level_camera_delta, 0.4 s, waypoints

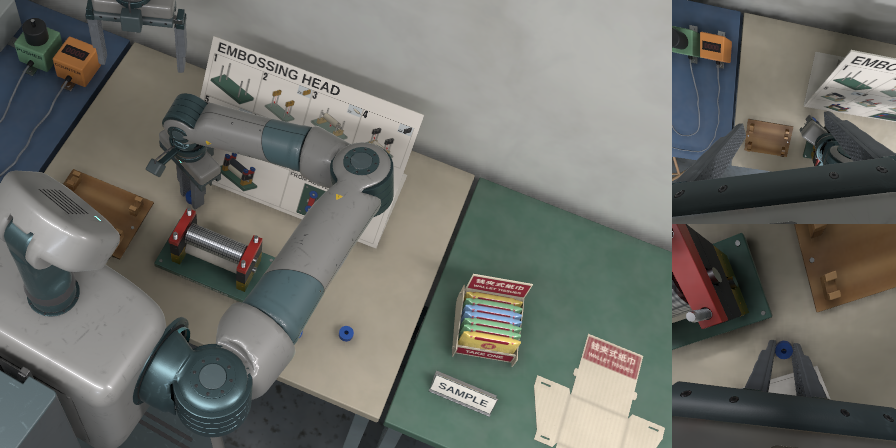R -124 1599 963, 0 100 0, -66 0 75, 27. L -213 1324 1075, 0 100 0, 100 0 -6, 128. Base. Camera 1617, 9 86 49, 99 -10 0

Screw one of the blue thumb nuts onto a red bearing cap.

R502454487500484500490 L500500500
